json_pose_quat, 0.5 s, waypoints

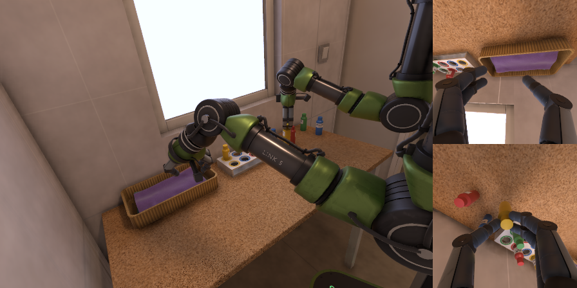R 415 -324 146, 1 3 -100, -33 94 3, 12, tips 0 -14 144, 12 15 146, -12 14 145. L 558 159 192, 44 -38 -82, 65 76 0, 60, tips 0 39 146, 12 -38 147, -12 -38 147. Base. Camera 189 519 517, 52 -72 -45, -84 -53 -13
{"right": {"position": [0.415, -0.324, 0.146], "rotation": [0.005, -0.166, 0.986, 0.014], "gripper": 0.012, "thumb": [0.000, -0.014, 0.144], "index": [0.012, 0.015, 0.146], "middle": [-0.012, 0.014, 0.145]}, "left": {"position": [0.558, 0.159, 0.192], "rotation": [0.284, 0.332, 0.893, -0.105], "gripper": 0.060, "thumb": [0.000, 0.039, 0.146], "index": [0.012, -0.038, 0.147], "middle": [-0.012, -0.038, 0.147]}, "base": [0.000, 0.000, 0.000]}

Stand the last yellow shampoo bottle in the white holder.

{"right": {"position": [0.442, -0.244, 0.167], "rotation": [0.004, -0.166, 0.986, 0.015], "gripper": 0.000, "thumb": [0.000, -0.005, 0.141], "index": [0.012, 0.006, 0.143], "middle": [-0.012, 0.008, 0.143]}}
